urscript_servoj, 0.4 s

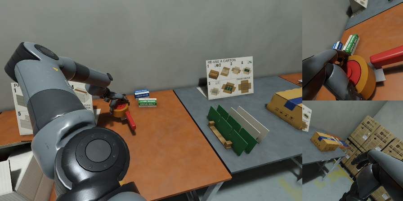R joints 35 80 -31 135 32 -67 68, 583 -220 1154, 41 -3 -91, 91 2 41, 88, tips 17 -6 124, 28 99 125, 6 99 125, -17 100 121. L joints 72 118 -120 81 162 -26 -58, 316 726 909, -1 -1 -100, -97 -22 1, 96, tips 18 6 123, 30 -114 118, 6 -111 124, -18 -103 122. Torso joints 686. Base. Head 55 36. Camera 101 72 1456, 46 66 -59, 82 -57 0
servoj([0.6097, 1.4025, -0.5437, 2.3620, 0.5532, -1.1779, 1.1923]) # right
rq_move(21) # right
set_thumb([0.017, -0.006, 0.124]) # right
set_index([0.028, 0.099, 0.125]) # right
set_middle([0.006, 0.099, 0.125]) # right
set_ring([-0.017, 0.100, 0.121]) # right
servoj([1.2592, 2.0671, -2.0892, 1.4147, 2.8298, -0.4487, -1.0100]) # left
rq_move(0) # left
set_thumb([0.018, 0.006, 0.123]) # left
set_index([0.030, -0.114, 0.118]) # left
set_middle([0.006, -0.111, 0.124]) # left
set_ring([-0.018, -0.103, 0.122]) # left
set_torso([0.686])
set_base([0.000, 0.000, 0.0000])
set_head([0.9588, 0.6334])

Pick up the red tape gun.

servoj([0.6015, 1.4097, -0.5370, 2.3638, 0.5550, -1.1710, 1.1940]) # right
rq_move(20) # right
set_index([0.029, 0.099, 0.125]) # right
set_ring([-0.018, 0.100, 0.121]) # right
servoj([1.1664, 2.1824, -1.8692, 1.5434, 2.5957, -0.5132, -0.7772]) # left
rq_move(22) # left
set_thumb([0.019, -0.025, 0.124]) # left
set_index([0.029, -0.093, 0.124]) # left
set_middle([0.006, -0.087, 0.126]) # left
set_ring([-0.018, -0.101, 0.123]) # left
set_base([0.000, 0.000, 0.0004])
